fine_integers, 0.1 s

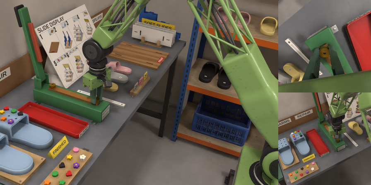R 778 -53 70, 0 0 -100, 27 96 0, 24. Camera 258 909 834, 28 -79 -54, -92 -39 10
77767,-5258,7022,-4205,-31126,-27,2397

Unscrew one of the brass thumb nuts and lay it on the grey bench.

77995,-5271,7020,1396,-31375,-25,1464
